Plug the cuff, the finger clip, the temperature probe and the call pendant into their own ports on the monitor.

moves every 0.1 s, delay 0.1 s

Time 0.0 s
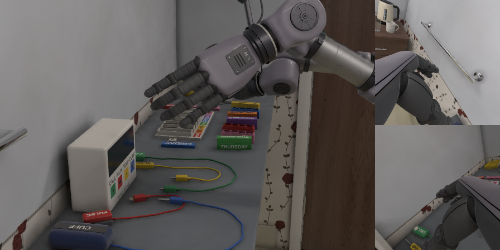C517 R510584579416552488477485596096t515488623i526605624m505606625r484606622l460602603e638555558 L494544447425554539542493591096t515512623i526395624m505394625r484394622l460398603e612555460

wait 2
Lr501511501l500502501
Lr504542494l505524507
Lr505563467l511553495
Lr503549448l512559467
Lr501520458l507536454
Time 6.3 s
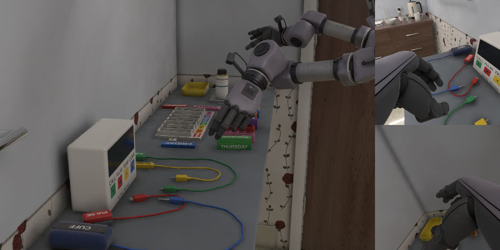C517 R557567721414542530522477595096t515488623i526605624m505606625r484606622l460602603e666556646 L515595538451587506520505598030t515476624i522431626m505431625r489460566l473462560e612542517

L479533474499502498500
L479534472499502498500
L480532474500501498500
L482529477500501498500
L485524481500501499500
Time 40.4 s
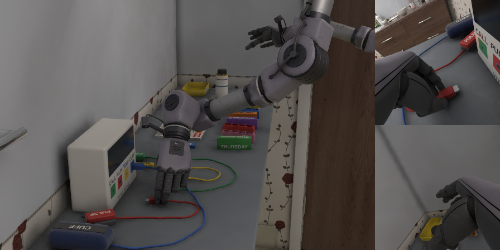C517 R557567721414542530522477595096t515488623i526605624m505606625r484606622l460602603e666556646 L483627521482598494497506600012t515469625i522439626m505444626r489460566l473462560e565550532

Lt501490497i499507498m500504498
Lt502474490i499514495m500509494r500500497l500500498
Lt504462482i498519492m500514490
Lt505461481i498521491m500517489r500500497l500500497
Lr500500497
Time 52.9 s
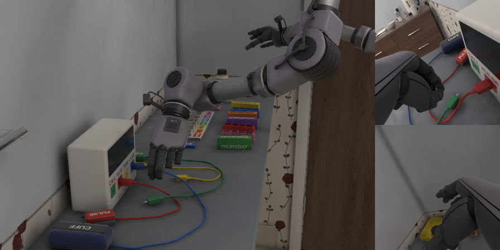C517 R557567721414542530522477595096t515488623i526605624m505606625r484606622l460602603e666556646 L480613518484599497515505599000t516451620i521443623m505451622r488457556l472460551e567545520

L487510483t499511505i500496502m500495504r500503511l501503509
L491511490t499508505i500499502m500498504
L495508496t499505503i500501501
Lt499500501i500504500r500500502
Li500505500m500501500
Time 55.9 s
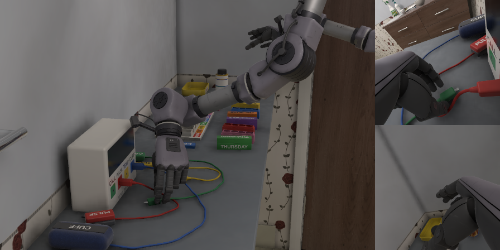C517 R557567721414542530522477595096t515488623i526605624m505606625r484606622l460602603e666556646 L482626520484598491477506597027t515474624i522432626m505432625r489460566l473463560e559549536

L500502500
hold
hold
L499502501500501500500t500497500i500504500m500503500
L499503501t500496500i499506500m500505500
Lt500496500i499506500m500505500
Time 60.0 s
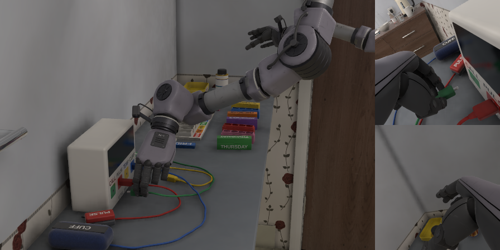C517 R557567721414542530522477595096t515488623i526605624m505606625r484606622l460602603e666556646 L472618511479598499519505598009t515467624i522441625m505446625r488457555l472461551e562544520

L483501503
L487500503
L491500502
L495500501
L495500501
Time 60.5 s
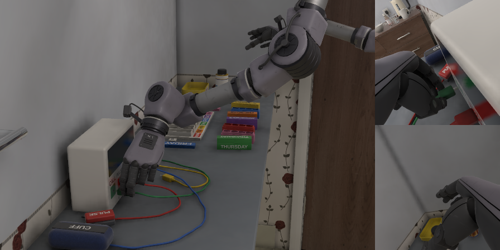C517 R557567721414542530522477595096t515488623i526605624m505606625r484606622l460602603e666556646 L466619512477597499520505598009t515467624i522441625m505446625r488457555l472461551e557544524

L495499501
L494498502
L493497503t504469487i499517494m500515492l500499500
L492497504t505466485i498519493m500517491
L492497504t506463481i498521491m500519489
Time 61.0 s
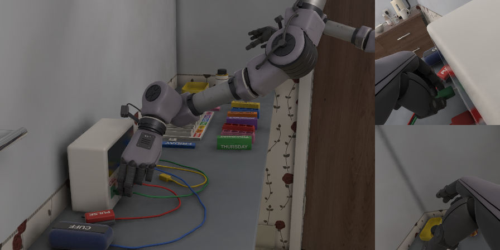C517 R557567721414542530522477595096t515488623i526605624m505606625r484606622l460602603e666556646 L464618512478598499519505598008t514467624i521441626m505446625r488457555l472460551e556544526

Lt506462482
hold
Lm500520489
hold
L491497505
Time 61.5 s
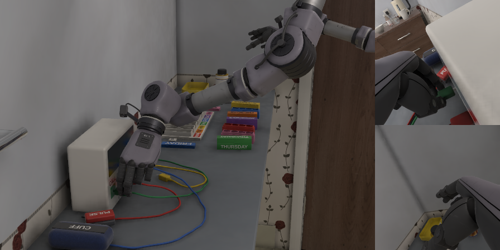C517 R557567721414542530522477595096t515488623i526605624m505606625r484606622l460602603e666556646 L464618512478598499519506598008t514466624i521441626m505446626r488457555l472460551e556544526

L488496506t506462480i498523490m500521488
L486495507
L484493508
L482492510
L483493509
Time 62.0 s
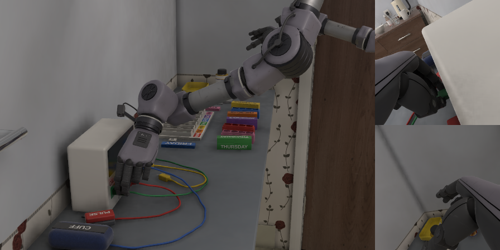C517 R558567721414542530522477595096t515488623i526605624m505606625r484606622l460602603e666556646 L463618513480598498519506598008t514466624i522441626m505446626r488457555l472460551e554544528

L482493508
L483494507
L488496505
L494498502
L498500500
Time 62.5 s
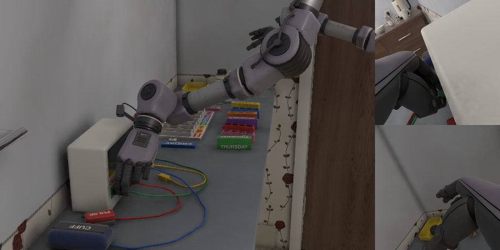C517 R558567721414542530522477595096t515488623i526605624m505606625r484606622l460602603e666556646 L463618513480598498519506598008t514466624i521441626m505446626r488457555l472460551e553544529

L502502499
L502502499
hold
hold
L500501500t506462481
L499500500t504473489i499513494m500510493r500501503l500501502
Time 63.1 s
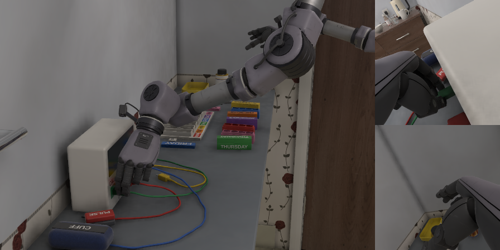C517 R557567721414542530522477595096t515488623i526605624m505606625r484606622l460602603e666556646 L463618513477597499520505598008t514467624i521441626m505446626r488457555l472460551e556544526

Lt501497498i500496499m500491499r500501505l500501504
Lt500514501i502484500m500479500r500503507l501503506
Lt500518500i502483499m500478500r500502507l501502506
Lt500518501i501486500r500501505
L500499501t500507500i500495500m500495500r500500503
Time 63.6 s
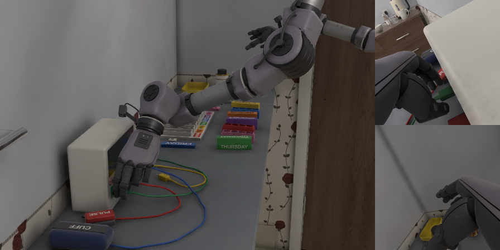C517 R557567721414542530522477595096t515488623i526605624m505606625r484606622l460602603e666556646 L463618513477597499520505598040t515480624i523425625m505425625r489460564l473463558e555544526

L501497501
L504491499t500499500i500501500
L508484500500501500500
L516481508500505502500
L522483518501509503500
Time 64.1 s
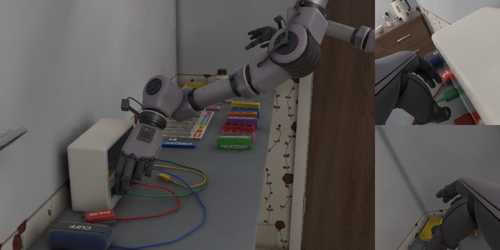C517 R557567721414541530522477595096t515488623i526605624m505606625r484606622l460602603e666556646 L466613514476597500522506597046t515484624i523423625m505423625r489460566l473463559e560543520

L527491528502513504500
L526498535503515505500
L526504540503517505500
L527506541503517505500
L526508540503516505500
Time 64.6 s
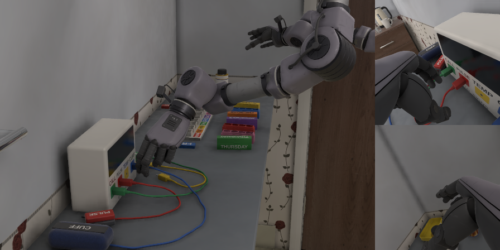C517 R557567721414542530522477595096t515488623i526605624m505606625r484606622l460602603e666556646 L478611530471595509544505590046t515484624i523423625m505423625r489460566l473463559e574544515

L525510538503514505500
L521511532502510503500
L515509525502507502500
L508505514
L503502504
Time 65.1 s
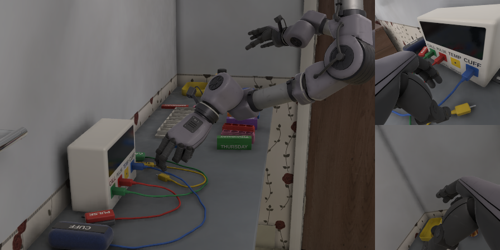C517 R557567721414542530522477595096t515488623i526605624m505606625r484606622l460602603e666556646 L489616547467593518560505580046t515484624i523423625m505423625r489460566l473463559e589548522

L500500500
hold
L499501500499500500500t500498500i500501500m500501500
L497507502496500496500t501493499i500503499m500503499
L494513504493500491500t500499500i500501500m500501500
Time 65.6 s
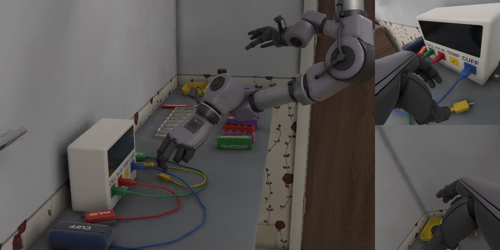C517 R557567721414542530522477595096t515488623i526605624m505606625r484606622l460602603e666556646 L488617547469594516560506580042t515481624i523424625m505424625r489460566l473463559e588549524

L491516507492499489500
L491517508492499489500
L493516507495500493500
L495515506498500496500
L497512503
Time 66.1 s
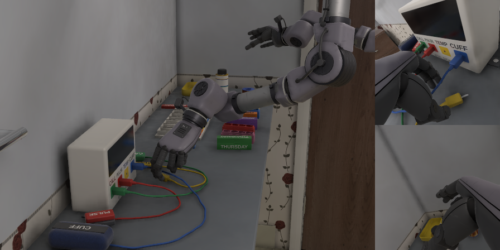C517 R557567721414542530522477595096t515488623i526605624m505606625r484606622l460602603e666556646 L485625550483598507560505580043t515482624i523424625m505424625r489460566l473463559e580553535

L498509503
hold
L500502501
hold
hold
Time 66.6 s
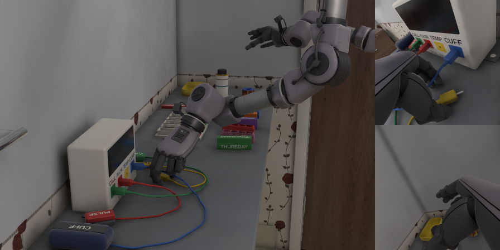C517 R557567721414542530522477595096t515488623i526605624m505606625r484606622l460602603e666556646 L484628550483598507560505580043t515482624i523424625m505424625r489460566l473463559e579554538

L500500501t500498500i500502500m500502500
L501500502t500495500i500505500m500505500
L502500502
L502500502t500495500i500505500m500505500
L502500502t500496500i500505500m500505500
L501500502t500496500i500505500m500505500
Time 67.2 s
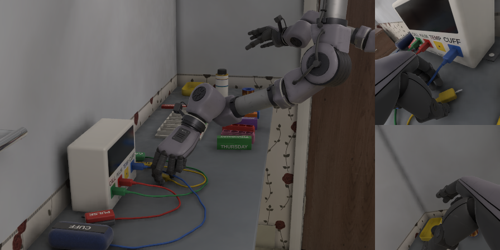C517 R557567721414542530522477595096t515488623i526605624m505606625r484606622l460602603e666556646 L485628551483598507560505580033t515477624i523429625m505430625r489460566l473463559e579554538

L501500502t500496500i500505500m500505500
Lt500495500i500505500m500505500
Lt500495500i499505500m500505500
Lt500495500i499506500m500505500
Lt500495500i499506500m500505500
